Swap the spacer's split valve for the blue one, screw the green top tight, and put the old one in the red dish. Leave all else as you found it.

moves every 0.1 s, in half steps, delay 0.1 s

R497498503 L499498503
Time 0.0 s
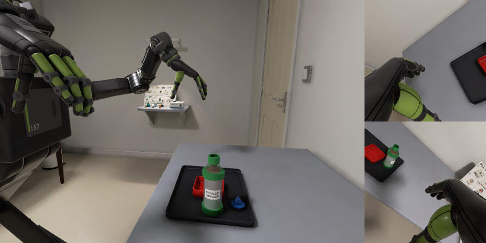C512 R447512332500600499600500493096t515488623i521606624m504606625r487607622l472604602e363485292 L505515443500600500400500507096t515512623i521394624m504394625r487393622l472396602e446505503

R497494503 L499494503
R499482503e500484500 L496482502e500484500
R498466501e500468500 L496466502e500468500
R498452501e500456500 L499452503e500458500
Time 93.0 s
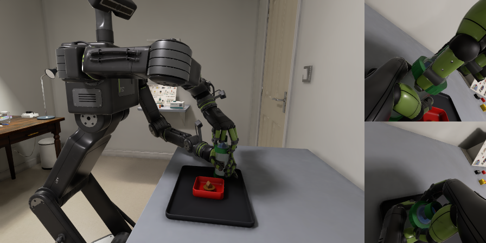C512 R536557417504600501556498417048t513513624i524576625m506577625r489543556l478542551e494492369 L537569405497515401400500504003t513470621i520451624m504454621r487451622l472415610e468563515

R496498502498538501500e513474534
R498498501498530501500t505536491i498484497m499483495e510482528
R496496502500524500500e507484523
R496498502500516500500t508536491
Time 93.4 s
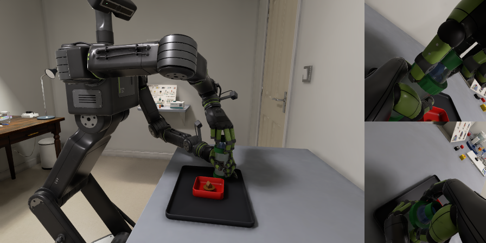C512 R536557417503600499526498403048t510514624i524576625m507578625r489543556l478542551e497486378 L536570405497515401400500503002t514470622i521452623m504454621r487451622l472415610e468564515

Lt501490498i499512495
Rt512536491m499481494
hold
Lt501493499i502513494
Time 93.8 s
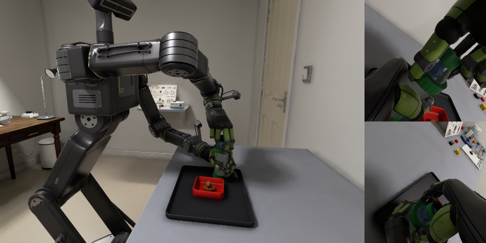C512 R536557417503600498522498402048t509514624i525576625m507578625r489543556l478542551e497486378 L536569405496514401400501504002t513470621i517451623m504454621r487451622l472415610e468564515

Rt513536491i497483496 Lt501497500i501506498
L501500502500498500500t500501500i499499500m500499500r500499500l500499500
Lt500502500i499497500m500497500r500497500l501500500
Rt512536490 Lt500503500i499496500m500495501r500495500l501498500
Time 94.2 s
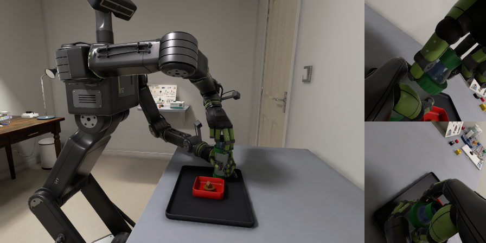C512 R536557417503600498522498402048t511514624i525576625m507578625r489543556l478542551e497486378 L536570405496514401400501504005t514472622i518450624m504454621r487451622l472415610e468564515

L497498499t500515501i499477501m500481502r499477500l500488496
L497496499t501530502i499460500m500468504r498465501l498482493
Rt501536490m500484495 L498492517t502533501i501466500m500466503r499469500
Rt498536490 L496488540t501517500i502480500r500484500l500492496
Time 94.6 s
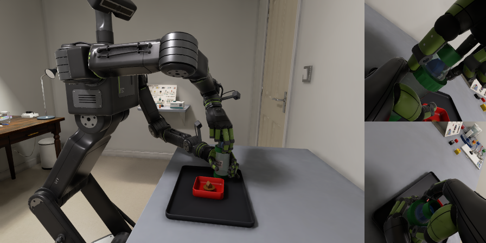C512 R536557417503600499521498402048t522514624i523577625m506576625r489543556l478542551e497486378 L536570405497515401400500503042t514487624i517428625m504434624r486429623l472403606e468564515

L495486561t501500500i503494501m500489500r502490499
R498496501t497536490 L497482572498500501500t500492501i503499501m500494500l501501501
L497476578r501496499l501504502
L500468579l501506503
